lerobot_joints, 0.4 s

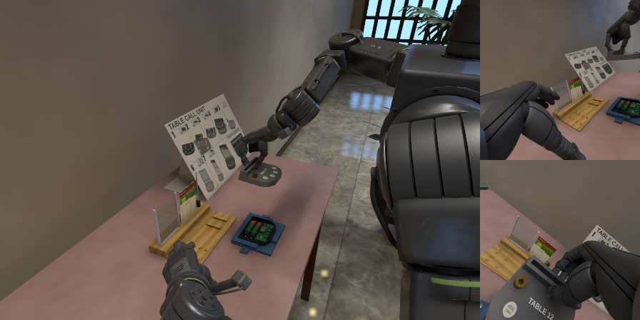R joints 98 50 -119 137 31 -68 103, 437 -118 241, 8 11 -99, 99 7 9, 14, tips 12 24 104, 20 51 105, 4 51 105, -9 36 47, -18 35 42. L joints -21 25 15 124 79 -61 -20, 379 196 181, 9 -61 -78, -87 35 -36, 81, tips 13 10 103, 18 -89 104, 3 -89 105, -11 -90 102, -24 -88 86. Torso joints 830. Base. Camera 121 520 630, 43 -77 -47, -88 -48 0
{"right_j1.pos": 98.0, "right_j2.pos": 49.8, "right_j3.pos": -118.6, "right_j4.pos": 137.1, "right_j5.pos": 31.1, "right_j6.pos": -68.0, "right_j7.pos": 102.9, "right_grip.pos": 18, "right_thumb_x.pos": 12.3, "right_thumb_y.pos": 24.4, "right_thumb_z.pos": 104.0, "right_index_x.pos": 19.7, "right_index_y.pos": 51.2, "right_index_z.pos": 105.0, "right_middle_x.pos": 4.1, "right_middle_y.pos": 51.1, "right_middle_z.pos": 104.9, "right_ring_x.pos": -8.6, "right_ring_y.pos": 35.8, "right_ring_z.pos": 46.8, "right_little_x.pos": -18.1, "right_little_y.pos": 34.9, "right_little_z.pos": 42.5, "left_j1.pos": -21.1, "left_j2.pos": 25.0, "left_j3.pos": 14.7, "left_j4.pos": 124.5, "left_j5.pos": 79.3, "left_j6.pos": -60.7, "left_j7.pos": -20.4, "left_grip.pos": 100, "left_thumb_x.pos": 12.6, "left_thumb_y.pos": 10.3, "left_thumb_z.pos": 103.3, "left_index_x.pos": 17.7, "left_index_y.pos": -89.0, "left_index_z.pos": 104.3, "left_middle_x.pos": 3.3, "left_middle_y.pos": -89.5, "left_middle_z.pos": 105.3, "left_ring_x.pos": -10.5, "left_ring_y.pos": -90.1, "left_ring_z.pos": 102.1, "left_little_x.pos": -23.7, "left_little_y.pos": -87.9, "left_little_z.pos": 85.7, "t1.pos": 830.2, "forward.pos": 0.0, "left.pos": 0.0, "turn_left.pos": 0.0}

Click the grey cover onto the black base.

{"right_j1.pos": 103.8, "right_j2.pos": 44.8, "right_j3.pos": -121.9, "right_j4.pos": 135.7, "right_j5.pos": 37.0, "right_j6.pos": -70.4, "right_j7.pos": 102.3, "right_grip.pos": 0, "right_thumb_x.pos": 15.8, "right_thumb_y.pos": 51.8, "right_thumb_z.pos": 92.1, "right_index_x.pos": 17.2, "right_index_y.pos": 37.5, "right_index_z.pos": 99.9, "right_middle_x.pos": 4.5, "right_middle_y.pos": 37.5, "right_middle_z.pos": 98.9, "right_ring_x.pos": -8.7, "right_ring_y.pos": 36.0, "right_ring_z.pos": 46.5, "right_little_x.pos": -17.8, "right_little_y.pos": 34.9, "right_little_z.pos": 42.5, "left_j1.pos": -21.1, "left_j2.pos": 25.0, "left_j3.pos": 14.7, "left_j4.pos": 124.4, "left_j5.pos": 79.4, "left_j6.pos": -60.7, "left_j7.pos": -20.4, "left_grip.pos": 100, "left_thumb_x.pos": 12.6, "left_thumb_y.pos": 10.3, "left_thumb_z.pos": 103.3, "left_index_x.pos": 17.8, "left_index_y.pos": -89.0, "left_index_z.pos": 104.3, "left_middle_x.pos": 3.3, "left_middle_y.pos": -89.5, "left_middle_z.pos": 105.3, "left_ring_x.pos": -10.6, "left_ring_y.pos": -90.1, "left_ring_z.pos": 102.1, "left_little_x.pos": -23.7, "left_little_y.pos": -87.9, "left_little_z.pos": 85.8, "t1.pos": 830.4, "forward.pos": 0.0, "left.pos": 0.0, "turn_left.pos": 0.0}
